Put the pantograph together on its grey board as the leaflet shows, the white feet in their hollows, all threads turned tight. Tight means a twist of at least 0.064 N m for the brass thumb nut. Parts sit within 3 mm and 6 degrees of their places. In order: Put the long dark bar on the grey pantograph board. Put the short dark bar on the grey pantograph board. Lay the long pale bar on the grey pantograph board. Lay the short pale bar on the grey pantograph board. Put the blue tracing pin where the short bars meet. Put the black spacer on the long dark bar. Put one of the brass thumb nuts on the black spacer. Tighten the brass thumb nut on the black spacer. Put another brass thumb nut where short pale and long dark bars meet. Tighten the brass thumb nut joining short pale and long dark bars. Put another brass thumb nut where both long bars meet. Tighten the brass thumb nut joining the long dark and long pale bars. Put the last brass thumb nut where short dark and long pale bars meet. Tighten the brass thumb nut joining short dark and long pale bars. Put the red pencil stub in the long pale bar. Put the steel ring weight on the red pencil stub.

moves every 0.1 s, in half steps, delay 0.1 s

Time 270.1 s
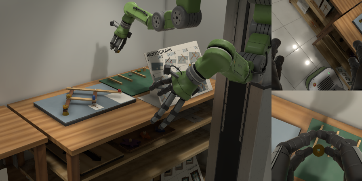C522 R468649774463591517541499591000t518494646i518507646m482522646r482485647e532592698 L515622518436573524499469595126t518574647i518426647m482426647r482574647e598603563

B516502508
B508501504
B511500505
B521500511
B533500517
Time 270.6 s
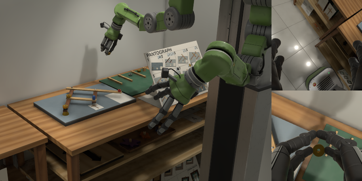C522 R457649765462591516538500592000t518494646i518507646m482522646r482485647e522591690 L513621510435573521496469595126t518574647i518426647m482426647r482574647e593603556

B543500521
B549500523
B551501524
B548501523
B541500520
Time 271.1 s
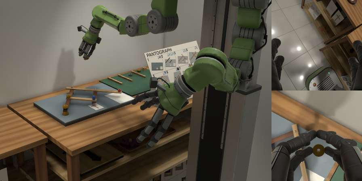C522 R426649738461591513531499595000t518494646i518507646m482522646r482485647e499592670 L502622489434573516488469594126t518574647i518426647m482426647r482574647e579603542

B532500516
B521500511
B510500505
hold
hold
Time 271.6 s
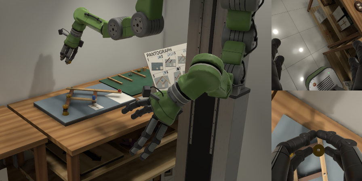C522 R409649721461591511526499597000t518494646i518507646m482522646r482485647e484591656 L497621476433573512483469594126t518574647i518426647m482426647r482574647e572603533

hold
hold
hold
hold
hold
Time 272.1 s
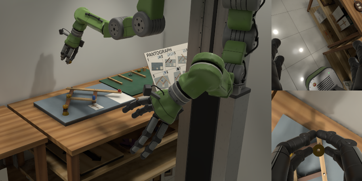C522 R409649722461591511526500597000t518494646i518507646m482522646r482485647e484592656 L498621476433573512484469594126t518574647i518426647m482426647r482574647e571603533

hold
hold
hold
R502500500 L504502500
R502510498e500512500 L502512498e500512500
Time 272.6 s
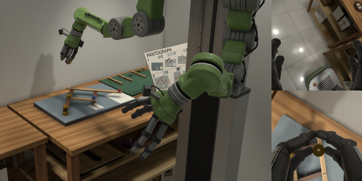C522 R409649721461591511526500597000t518494646i518507646m482522646r482485647e484592656 L498621476433573512484469594126t518574647i518426647m482426647r482574647e571603533

R502526498e500530500 L502528498e500528500
R504542498e500540500 L502542500e500540500
R502548500e500544500 L502550500e500544502
R502548500e500544500 L502548500e500544502
R502542500e500544500 L504544500e500544500
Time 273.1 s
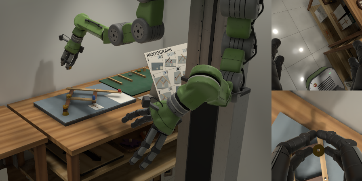C522 R409658721461591511526500597000t518494646i518507646m482522646r482485647e484599656 L497630476433573512484469594126t518574647i518426647m482426647r482574647e571611533

R504538500e500542500 L504540500e500544500
R504530500e500540500 L504534500e500540498
R502516500e500530500 L502518498e498528496
R502504500
hold
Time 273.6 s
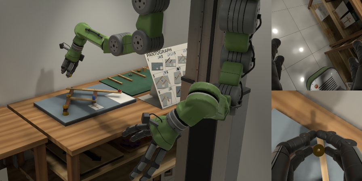C522 R409668721461591511526500597000t518494646i518507646m482522646r482485647e484610656 L498640476433573512484469594126t518574647i518426647m482426647r482574647e571622533

hold
hold
L504500500
hold
hold
R506498502500506500500
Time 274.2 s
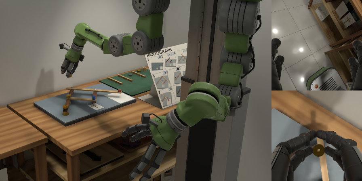C522 R409668721461591511526500597000t518494646i518507646m482522646r482485647e484610656 L498640476433573512484469594126t518574647i518426647m482426647r482574647e571622533

R508498505500512502500
R509498507500516502500
R509498507502520502500
R508504505502518502500
R508516503500512502500
